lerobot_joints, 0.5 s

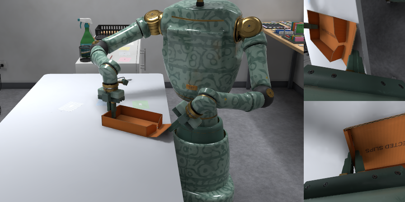R joints 70 44 -72 98 102 -107 -95, 503 -233 785, -1 0 -100, 1 100 0, 6. L joints 44 25 -38 91 101 -92 -117, 509 62 791, 0 -68 -73, 1 73 -68, 0. Torso joints 255. Base. Camera 1641 591 1405, -81 -45 -37, -48 88 0
{"right_j1.pos": 69.6, "right_j2.pos": 44.3, "right_j3.pos": -72.0, "right_j4.pos": 98.2, "right_j5.pos": 102.0, "right_j6.pos": -107.2, "right_j7.pos": -94.9, "right_grip.pos": 5, "left_j1.pos": 44.1, "left_j2.pos": 24.7, "left_j3.pos": -38.2, "left_j4.pos": 91.1, "left_j5.pos": 101.0, "left_j6.pos": -92.1, "left_j7.pos": -117.3, "left_grip.pos": 0, "t1.pos": 255.3, "forward.pos": 0.0, "left.pos": 0.0, "turn_left.pos": 0.0}

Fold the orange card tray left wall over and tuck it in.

{"right_j1.pos": 69.7, "right_j2.pos": 44.0, "right_j3.pos": -72.1, "right_j4.pos": 98.0, "right_j5.pos": 102.0, "right_j6.pos": -107.3, "right_j7.pos": -94.7, "right_grip.pos": 0, "left_j1.pos": 55.7, "left_j2.pos": 20.1, "left_j3.pos": -48.7, "left_j4.pos": 93.9, "left_j5.pos": 97.8, "left_j6.pos": -101.3, "left_j7.pos": -96.4, "left_grip.pos": 14, "t1.pos": 255.2, "forward.pos": 0.0, "left.pos": 0.0, "turn_left.pos": 0.0}
